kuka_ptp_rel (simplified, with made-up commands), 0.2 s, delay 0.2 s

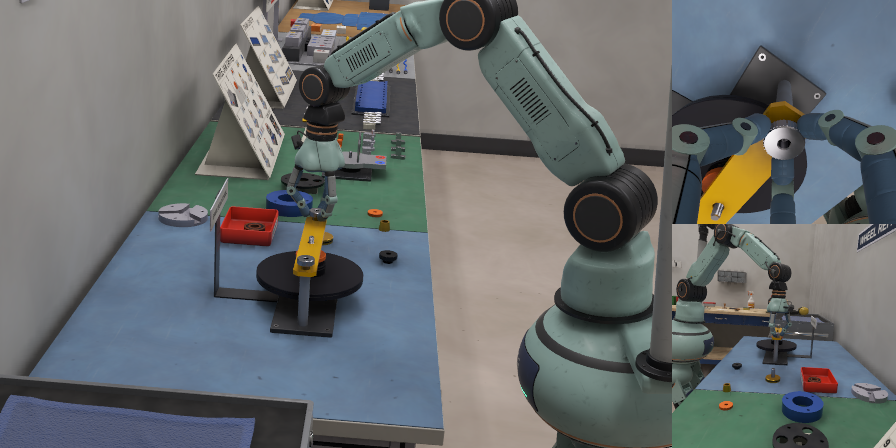R joints 31 33 87 4 54 141, 475 -285 997, 1 0 -100, -99 -11 -1, 24, tips 0 -19 146, 17 10 145, -19 10 146. Torso joints 301. Base. Camera 350 1487 1648, 5 -93 -36, -100 -7 6

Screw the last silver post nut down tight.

PTP_REL {A1 0.06, A2 -0.02, A3 0.07, A4 0.21, A5 -0.04, A6 -10.08}
GRIP(27.1)
SET_thumb({thumb_x 0.0, thumb_y -7.8, thumb_z 2.5})
SET_index({index_x 9.7, index_y 3.9, index_z 3.1})
SET_middle({middle_x -10.3, middle_y 4.7, middle_z 3.6})
